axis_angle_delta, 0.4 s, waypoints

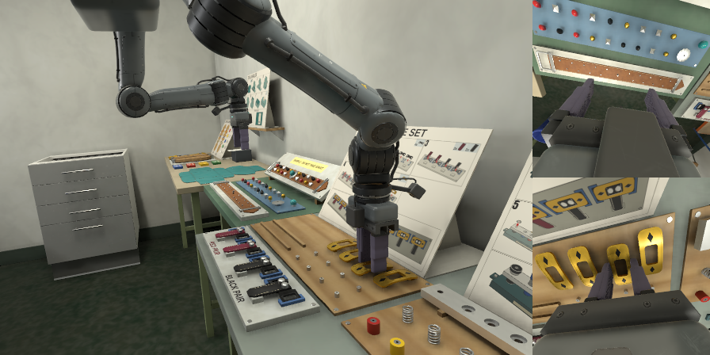R 404 -421 828, 0 0 -100, -4 -100 0, 33. L 350 303 1002, 0 0 -100, 0 -100 0, 94. Base. Camera 28 -943 1130, 31 93 -20, 94 -33 -7

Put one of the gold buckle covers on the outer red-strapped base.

right position: -5.0 8.2 2.8; rotation: -0.01 -0.01 -1.00 23.9; gripper: 2.2
left position: 0.0 0.0 0.0
base: 0.0 0.0 0.0
